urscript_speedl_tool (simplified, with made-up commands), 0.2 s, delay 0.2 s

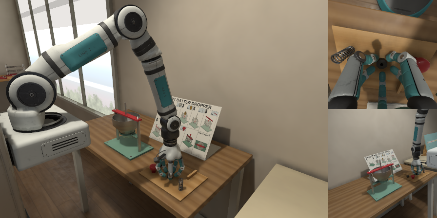R 25 573 781, 0 100 0, -1 0 100, 40, tips 0 -28 147, 27 -9 147, 16 22 147, -16 22 147, -26 -8 146. Base. Camera 609, 0 32 95, 100 1 0

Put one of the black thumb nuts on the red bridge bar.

speedl(in_tool([0.001, 0.000, 0.003, 0.00, 0.00, 0.00]), a=5)
rq_move(195)
set_thumb([0.000, 0.016, -0.001])
set_index([-0.012, 0.006, -0.001])
set_middle([-0.007, -0.006, -0.001])
set_ring([0.006, -0.011, -0.001])
set_little([0.005, 0.003, 0.000])
set_base([0.000, 0.000, 0.00])
